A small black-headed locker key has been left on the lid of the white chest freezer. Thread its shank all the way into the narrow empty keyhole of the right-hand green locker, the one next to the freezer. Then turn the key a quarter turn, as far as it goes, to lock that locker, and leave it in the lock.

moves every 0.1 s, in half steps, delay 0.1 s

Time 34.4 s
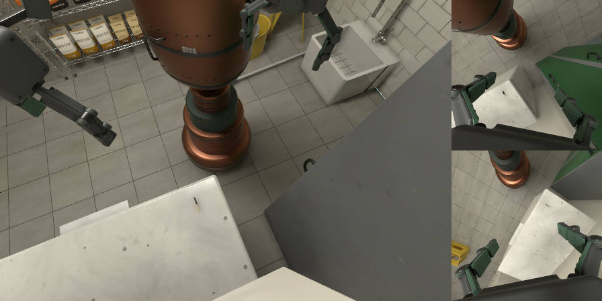C568 R431580297500600500592500461138e389531371 L526587341500600500592500461138e603537379

hold
R500506500e495514495 L500504500e508532469
R500520500e490540487 L500518500e514586422
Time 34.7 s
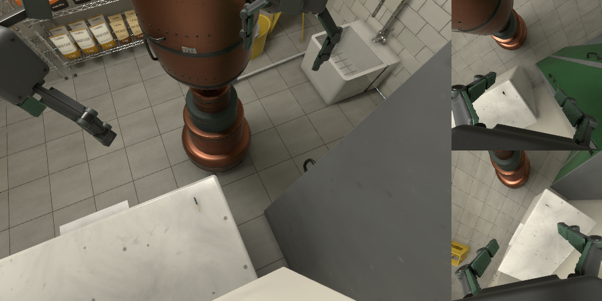C568 R431580297500600500592500461138e389531371 L526587341500600500592500461138e603538378

R500540498e483568480 L498538498e513616408
R498558496e479584476 L500558496e505598443
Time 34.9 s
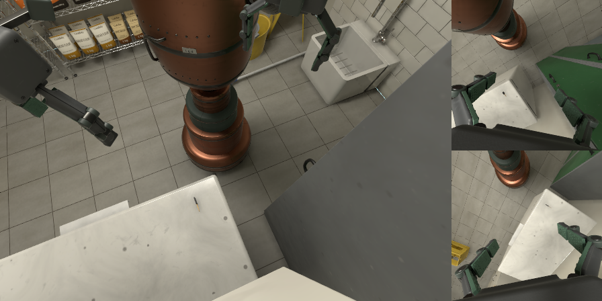C568 R432583297500600500592500461138e387536370 L526590341499600500592500461138e604548370

R498564496e479586476 L500564498e501562488
R496558502e481578480 L500558504e499542510
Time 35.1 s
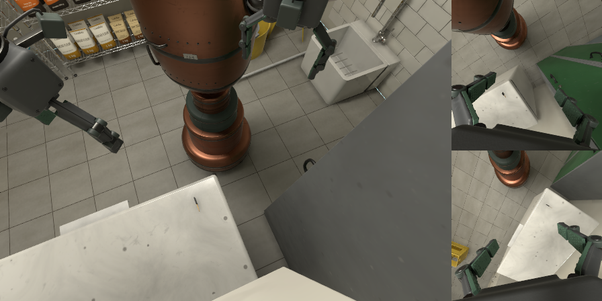C568 R431589296500600500592500461138e385544368 L526596340500600500592500461138e605555368

R499548506e486568484 L499550506e499540508
R500544502e488564485 L500546502e499542506
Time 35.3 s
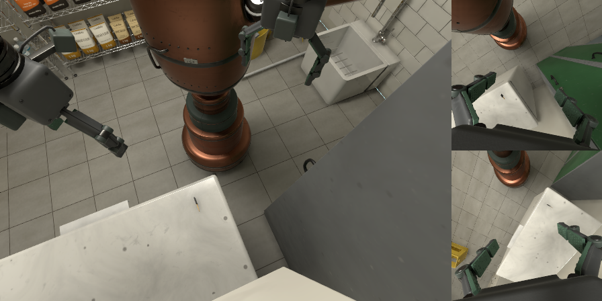C568 R431593297500600500592500461138e384550366 L526600341500600500592500461138e605558369

R502540500e492562485 L502540500e498544502
R500526502e496554486 L502526502e498544496
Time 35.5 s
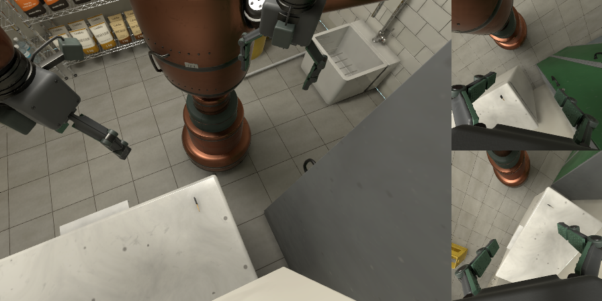C568 R431597297500600500592500461138e383556365 L526604341500600500592500461138e605562369

Re499532492 Le498528496
hold
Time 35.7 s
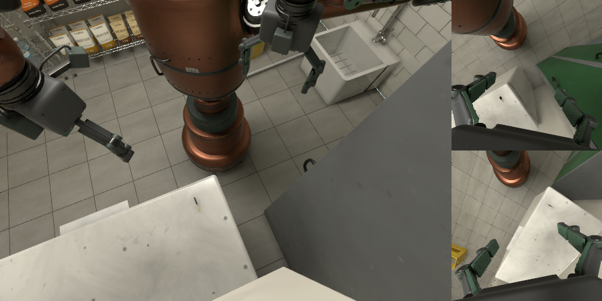C568 R431599297500600500592500461138e383560364 L526606341500600500592500461138e604566369

hold
hold
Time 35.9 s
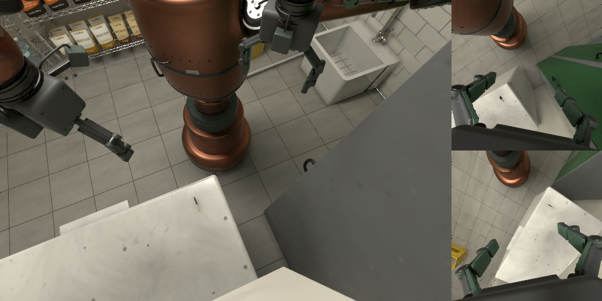C568 R431598297500600500592500461138e383560364 L526605341500600500592500461138e604566369

hold
R500502500
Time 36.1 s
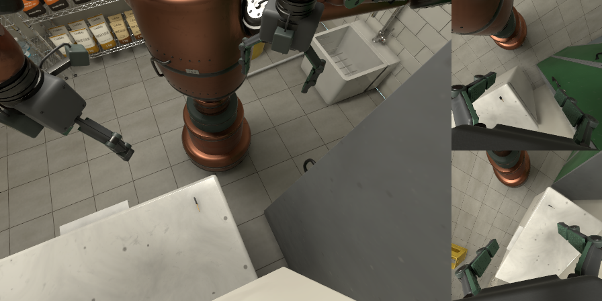C568 R431598297500600500592500461138e383560364 L526606341500600500592500461138e604566369

hold
Le499490512
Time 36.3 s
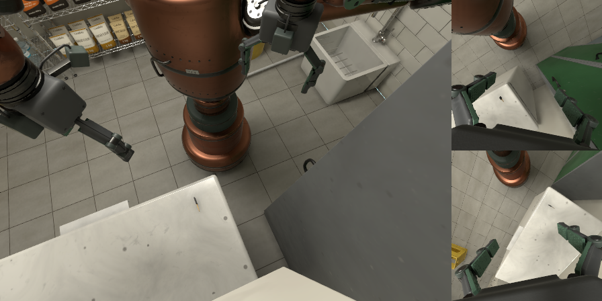C568 R431599297500600500592500461138e383560364 L526606341500600500592500461138e604566369

Le497480525
R500500502500500500460 Le496474533
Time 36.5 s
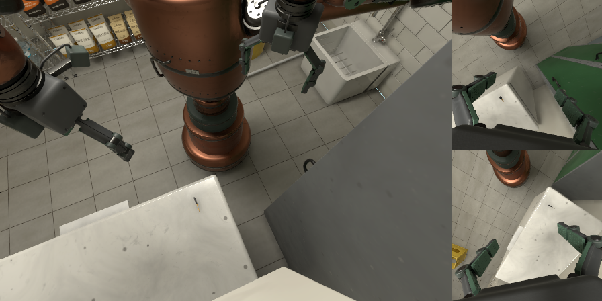C568 R432598297500600500592500461138e383560364 L526606341500600500592500461138e604564371

R502506502500506498460 L498494502e494474529
R506514503499512494460 L498484500e495478521
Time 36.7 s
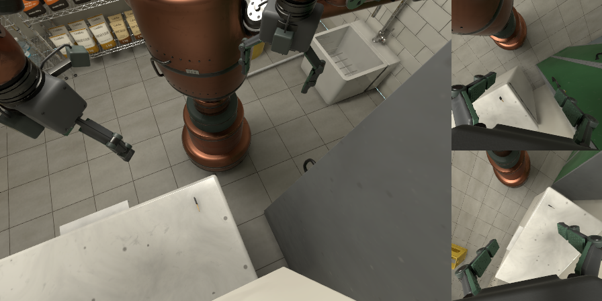C568 R432599297500600500592500461134e383560364 L526606341500600500592500461138e604562373

R512528502501524490460 L498470500e493484507
R517540504500532484460 L498460500
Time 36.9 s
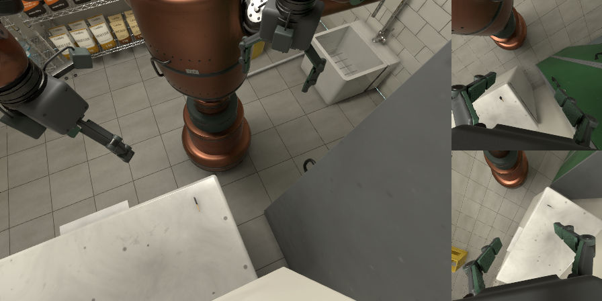C568 R433601297503600500589498455118e381561364 L526603341500600500592500461138e603560374

R525554503500544480460 L498446500
R531564504499554476460 L500436500e485472506
